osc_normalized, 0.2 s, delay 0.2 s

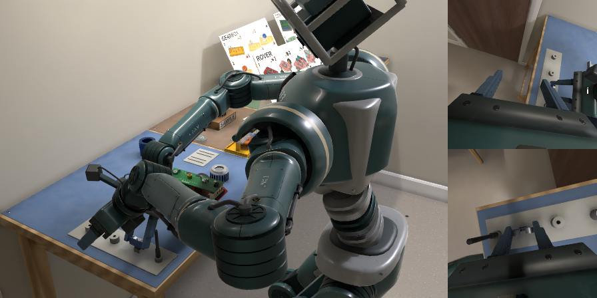R 382 273 38, 1 47 -88, 100 1 1, 43. L 352 405 165, 66 7 -75, 9 -100 -1, 80. Base. Camera -257 911 745, 47 -75 -47, -85 -52 0

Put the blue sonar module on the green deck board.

[-0.048, -0.153, 0.140, -0.070, 0.032, -0.301, 0.39, 0.000, 0.000, 0.000, 0.000, 0.000, 0.000, -0.45, 0.000, 0.000, 0.000]
